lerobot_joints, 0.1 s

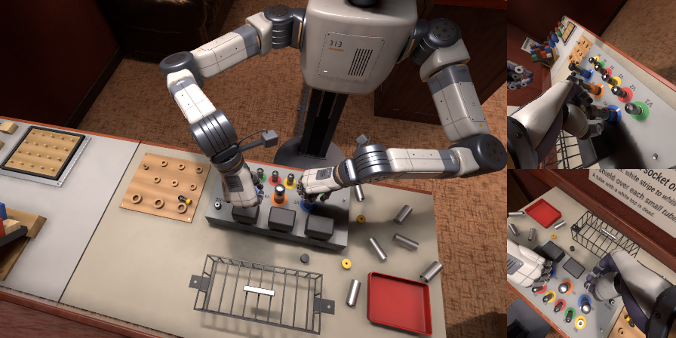R joints 91 43 -71 84 96 -87 36, 582 -172 252, -42 23 -87, 90 25 -37, 0, tips 15 38 123, 17 53 124, 6 44 73, -10 41 65, -21 40 58. L joints 72 24 -68 99 82 -70 -30, 516 -35 138, 19 1 -98, 8 100 2, 31, tips 15 -15 124, 15 -78 125, 6 -44 74, -10 -40 63, -21 -39 59. Torso joints 671. Base. Camera 837 -103 854, -45 -14 -88, -23 97 -4
{"right_j1.pos": 90.8, "right_j2.pos": 42.9, "right_j3.pos": -71.4, "right_j4.pos": 84.2, "right_j5.pos": 95.7, "right_j6.pos": -87.0, "right_j7.pos": 36.5, "right_grip.pos": 0, "right_thumb_x.pos": 15.5, "right_thumb_y.pos": 38.1, "right_thumb_z.pos": 122.9, "right_index_x.pos": 16.6, "right_index_y.pos": 53.0, "right_index_z.pos": 123.8, "right_middle_x.pos": 6.2, "right_middle_y.pos": 43.6, "right_middle_z.pos": 73.0, "right_ring_x.pos": -10.0, "right_ring_y.pos": 40.7, "right_ring_z.pos": 64.8, "right_little_x.pos": -21.4, "right_little_y.pos": 39.7, "right_little_z.pos": 58.3, "left_j1.pos": 71.7, "left_j2.pos": 24.2, "left_j3.pos": -67.5, "left_j4.pos": 98.7, "left_j5.pos": 82.4, "left_j6.pos": -70.2, "left_j7.pos": -29.5, "left_grip.pos": 32, "left_thumb_x.pos": 15.0, "left_thumb_y.pos": -15.0, "left_thumb_z.pos": 124.3, "left_index_x.pos": 14.9, "left_index_y.pos": -78.2, "left_index_z.pos": 125.1, "left_middle_x.pos": 6.3, "left_middle_y.pos": -43.5, "left_middle_z.pos": 73.5, "left_ring_x.pos": -9.7, "left_ring_y.pos": -40.5, "left_ring_z.pos": 63.5, "left_little_x.pos": -21.2, "left_little_y.pos": -38.8, "left_little_z.pos": 59.1, "t1.pos": 671.3, "forward.pos": 0.0, "left.pos": 0.0, "turn_left.pos": 0.0}

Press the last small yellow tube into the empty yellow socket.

{"right_j1.pos": 90.3, "right_j2.pos": 44.6, "right_j3.pos": -71.8, "right_j4.pos": 85.7, "right_j5.pos": 94.2, "right_j6.pos": -86.4, "right_j7.pos": 36.6, "right_grip.pos": 0, "right_thumb_x.pos": 15.4, "right_thumb_y.pos": 36.5, "right_thumb_z.pos": 123.9, "right_index_x.pos": 16.4, "right_index_y.pos": 57.5, "right_index_z.pos": 125.5, "right_middle_x.pos": 6.4, "right_middle_y.pos": 43.6, "right_middle_z.pos": 74.2, "right_ring_x.pos": -9.9, "right_ring_y.pos": 41.0, "right_ring_z.pos": 66.0, "right_little_x.pos": -21.2, "right_little_y.pos": 39.9, "right_little_z.pos": 59.4, "left_j1.pos": 72.3, "left_j2.pos": 24.0, "left_j3.pos": -67.2, "left_j4.pos": 98.7, "left_j5.pos": 82.8, "left_j6.pos": -70.7, "left_j7.pos": -29.2, "left_grip.pos": 32, "left_thumb_x.pos": 14.9, "left_thumb_y.pos": -15.1, "left_thumb_z.pos": 124.0, "left_index_x.pos": 14.9, "left_index_y.pos": -78.1, "left_index_z.pos": 125.1, "left_middle_x.pos": 6.5, "left_middle_y.pos": -43.5, "left_middle_z.pos": 73.8, "left_ring_x.pos": -9.7, "left_ring_y.pos": -40.5, "left_ring_z.pos": 64.9, "left_little_x.pos": -20.7, "left_little_y.pos": -38.8, "left_little_z.pos": 59.5, "t1.pos": 671.3, "forward.pos": -0.2, "left.pos": 0.0, "turn_left.pos": 0.0}
